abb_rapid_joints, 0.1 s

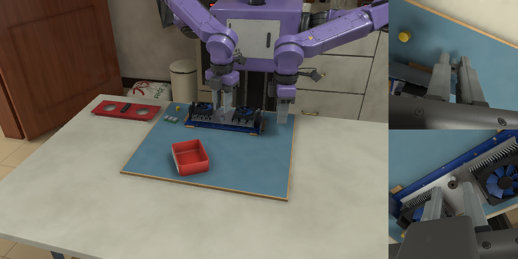R joints 136 12 48 98 -23 -75 98, 468 -37 83, 0 0 -100, -33 -94 0, 27. L joints 124 40 59 109 -41 -90 7, 469 149 67, 0 0 -100, 98 21 0, 14. Torso joints 633. Base. Camera 1385 177 610, -79 -27 -54, -29 95 -5
T_ROB_R: MoveAbsJ [136.1,12.3,48.3,98.5,-23.0,-75.0,98.0], vmax, fine, tool0;
T_ROB_R: g_MoveTo 26.9;
T_ROB_L: MoveAbsJ [123.9,40.3,59.1,108.8,-41.3,-90.0,7.1], vmax, fine, tool0;
T_ROB_L: g_MoveTo 13.8;
Set_torso [632.9];
Set_base [0.0,0.0,0.0];

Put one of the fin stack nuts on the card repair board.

T_ROB_R: MoveAbsJ [136.1,12.4,48.4,98.6,-23.1,-74.9,97.9], vmax, fine, tool0;
T_ROB_L: MoveAbsJ [119.0,42.9,59.3,109.1,-46.9,-88.3,-5.6], vmax, fine, tool0;
T_ROB_L: g_MoveTo 0.0;
